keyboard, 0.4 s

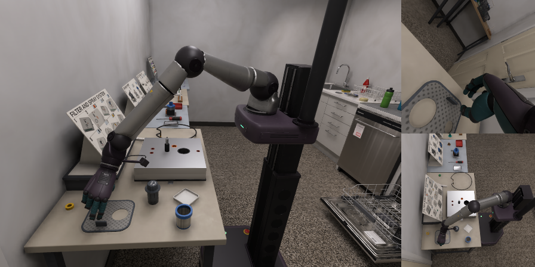R -301 518 525, -34 94 -3, 10 0 -99, 25, tips 15 27 124, 24 66 125, 6 67 125, -10 40 66, -22 39 60. Base. Camera 589, 2 40 92, 100 -6 0

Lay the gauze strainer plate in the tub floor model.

> a1 f34 w1 x1
